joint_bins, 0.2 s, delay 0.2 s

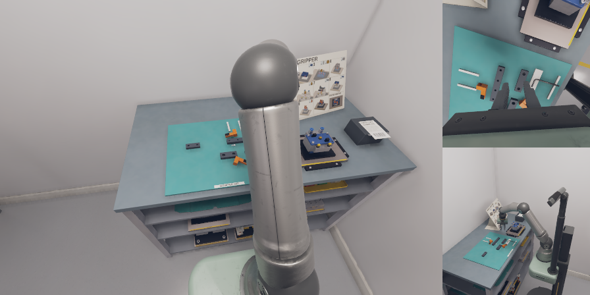R joints -16 30 -40 97 21 60 36, 548 -126 148, 2 -1 -100, -92 -39 -1, 28. Torso joints 531. Base. Head -9 49. Camera 10 138 660, 65 -10 -75, -15 -99 0

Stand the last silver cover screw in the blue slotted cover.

126 130 145 129 123 120 94 66 128 128 128 128 128 128
